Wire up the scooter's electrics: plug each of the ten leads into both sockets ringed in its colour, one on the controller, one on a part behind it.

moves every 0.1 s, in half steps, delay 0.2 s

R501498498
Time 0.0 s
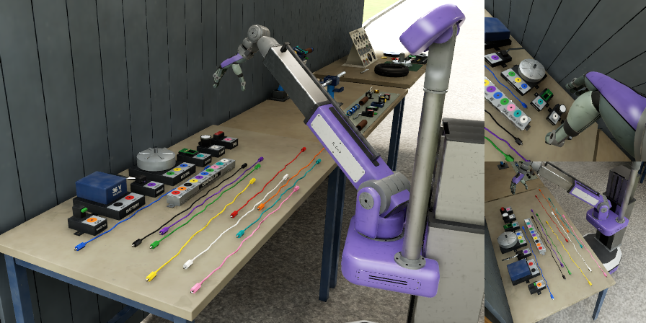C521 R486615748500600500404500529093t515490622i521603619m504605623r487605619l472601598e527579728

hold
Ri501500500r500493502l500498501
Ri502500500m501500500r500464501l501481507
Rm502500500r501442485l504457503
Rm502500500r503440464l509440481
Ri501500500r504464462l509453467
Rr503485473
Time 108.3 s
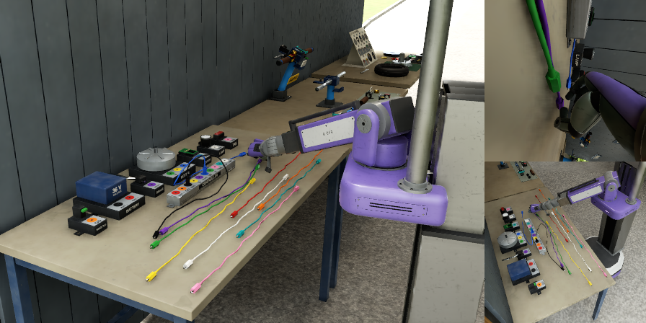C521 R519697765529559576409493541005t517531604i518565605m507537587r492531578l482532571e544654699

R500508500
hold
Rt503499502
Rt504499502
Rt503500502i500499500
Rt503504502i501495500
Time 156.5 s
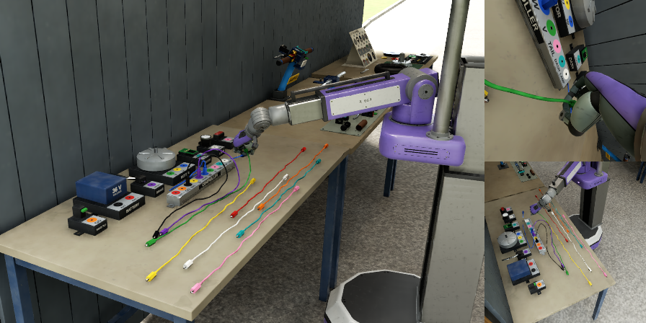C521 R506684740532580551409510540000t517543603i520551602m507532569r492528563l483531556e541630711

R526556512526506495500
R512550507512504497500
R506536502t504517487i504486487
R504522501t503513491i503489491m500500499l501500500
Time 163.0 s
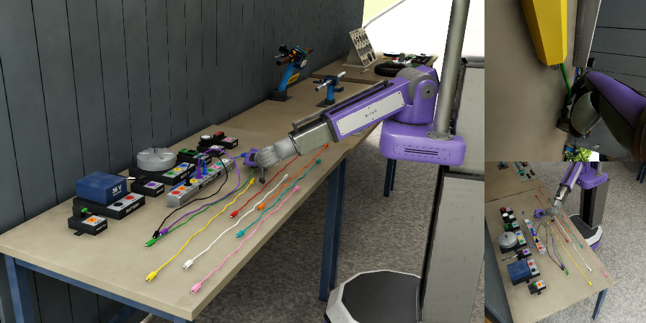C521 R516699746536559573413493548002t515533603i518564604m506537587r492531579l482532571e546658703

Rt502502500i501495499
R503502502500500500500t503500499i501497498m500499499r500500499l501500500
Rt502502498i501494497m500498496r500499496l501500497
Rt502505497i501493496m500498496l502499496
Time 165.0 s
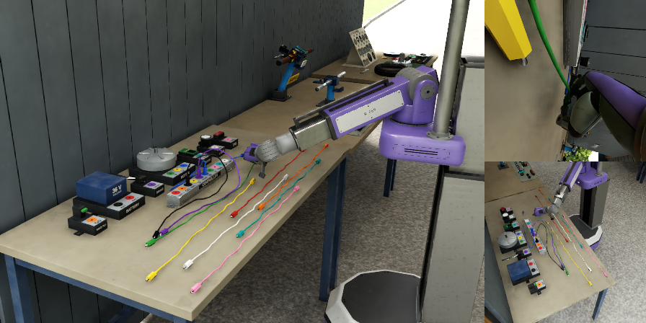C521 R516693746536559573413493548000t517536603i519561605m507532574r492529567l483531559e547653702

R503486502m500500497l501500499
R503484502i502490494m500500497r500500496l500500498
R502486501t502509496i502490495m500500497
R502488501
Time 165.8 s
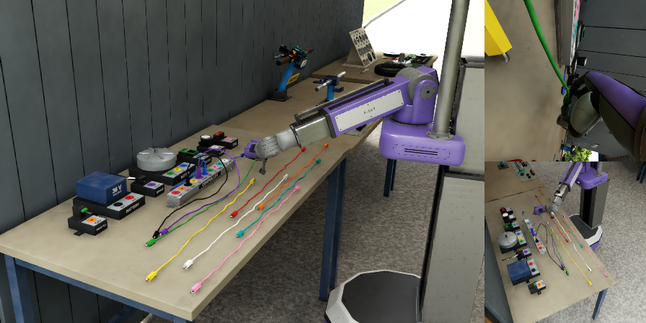C521 R516690746535559573413493548000t516536604i520559604m507533570r492529565l482531557e547650703

R500488503
R500480500497498500500
R494472498492498501500
R483470492482494501500
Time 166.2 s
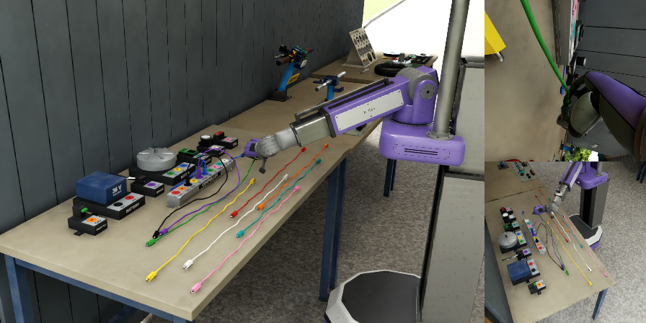C521 R516688746535559573413493548000t516536604i520559604m507533570r492529565l482531557e547649703

R471474488470490502500
R457476480455486503500
R444474475441484505500t502510494i501489493r500500498l501500500
R435472470432482506500t502513493i501488492
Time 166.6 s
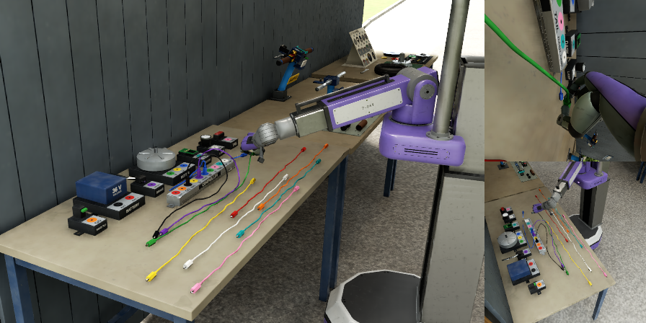C521 R511683744531570564410500544000t516536604i520559604m507533570r492529565l482531557e546640705

R433470469430480506500t503514491i502486490
R432470468427478507500t503516490i502484489
R430470466427478507500t504518489i503483488
R427470467425478508500t504520487i504481486
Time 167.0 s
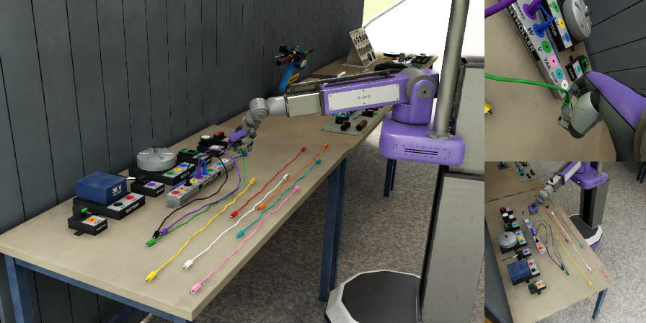C521 R498679735524593528405516527000t516536603i519559604m507533570r492529564l483531557e539624716

R427470467425480508500
R429472468425480506500
R432474468428480505500
R441486472437482507500
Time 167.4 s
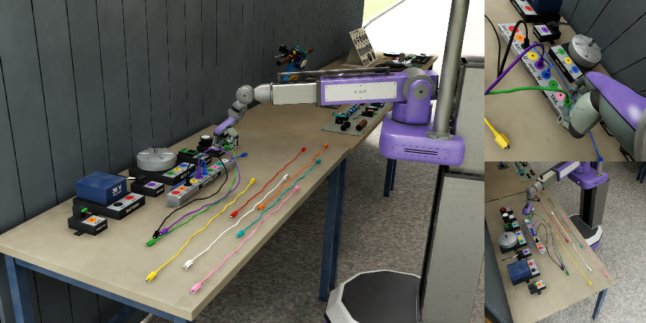C521 R483673726520596481402521503000t515537603i519559604m507533570r492529564l483531557e527617733

R454502477448486505500
R467526484462490504500
R480544490473492502500
R492552494t505518488i503483488m500500499
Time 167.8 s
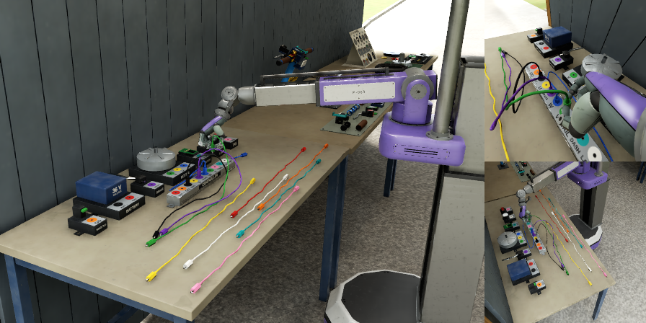C521 R471671719522582447403516483000t515537603i520559604m507533570r492529564l483531557e513623748

R500548500t505519487i503482487
R503534500t505518488i503483488
R504522501t504514491i502487492l501501499
Rt503510494i501491495m500499499r499500498
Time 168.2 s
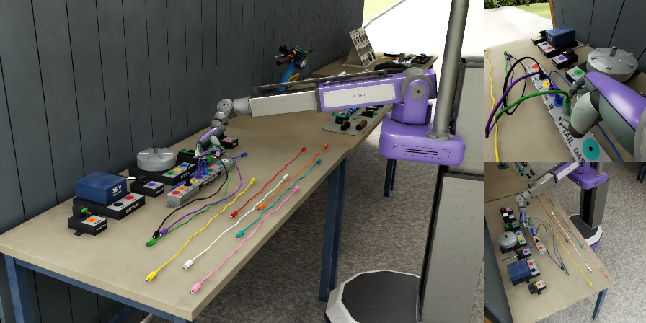C521 R469681717524577441403514479000t516537603i519559604m507533570r492529564l483531557e508635751

R502500501t503509494m500500499
hold
Rl501500501
hold
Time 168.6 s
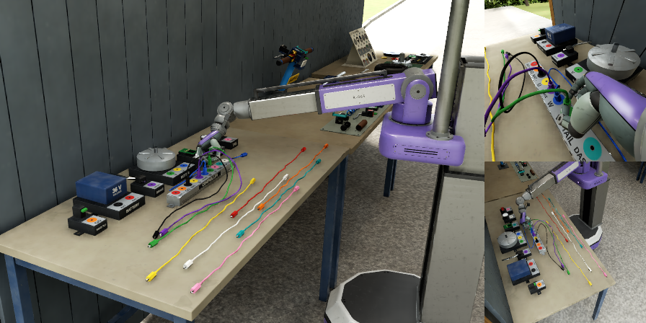C521 R469683717523577441403514479000t517536604i519560604m507532569r492529563l483531555e508638751

hold
hold
hold
R503496500
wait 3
R503500502501500498500
R503502502
R504506501504500498500
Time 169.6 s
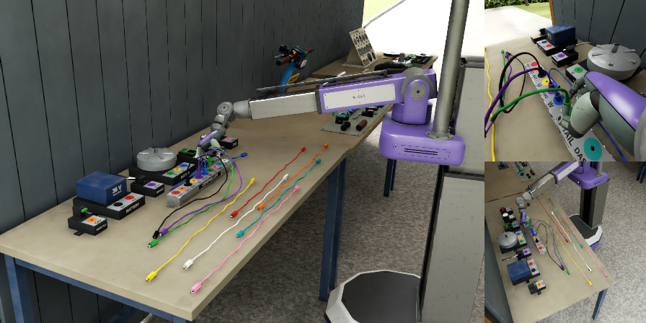C521 R469683717523577441403514479000t517536603i519560604m507532569r492529563l483531556e508638751

R504510501504500498500
R503512500
R503510500
R504508501
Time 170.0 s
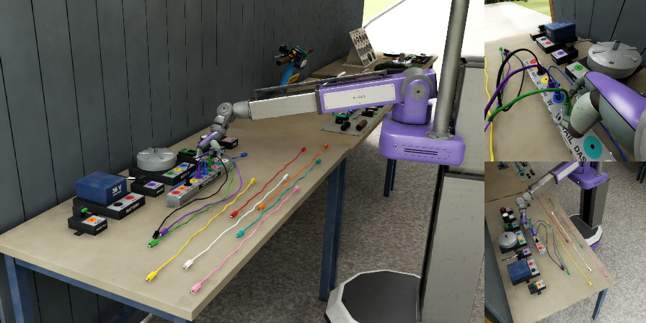C521 R469685717525578443403516480000t517536603i519560604m507532569r492529563l483531556e508638750

R506504502
R503502502
R500502503
R499502502t501511493i502488493m500500501
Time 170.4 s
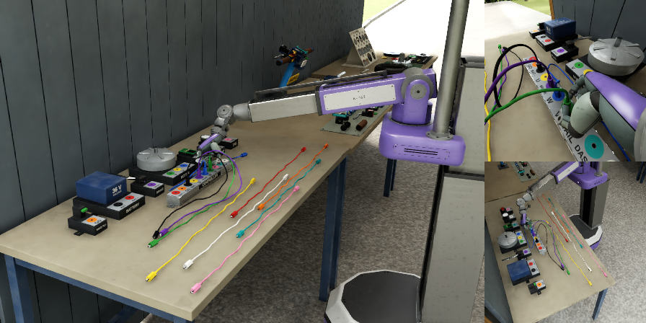C521 R470687717525578443403516480000t517536603i519560604m507532569r492529563l483531556e508640750

R498502499501500498500t501513492i503487492
R502504497t501516490i503485490
Rt502517489i504483488
R504504498t503519487i504482487
